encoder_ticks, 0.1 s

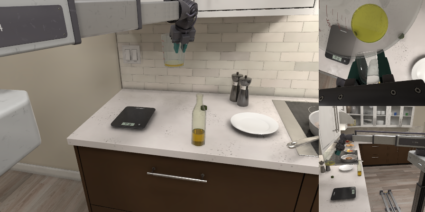R joints 23 188 188 23 -72 -54, 845 -257 342, 42 23 -88, 47 -88 0, 22. Torso joints 948. Base. Camera -173 -429 529, 88 24 -41, 25 -97 -4
2305,188,188,2308,1224,1432,22,948,0,0,2048

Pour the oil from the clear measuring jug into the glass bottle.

2305,188,188,2311,1226,1431,0,948,0,0,2048
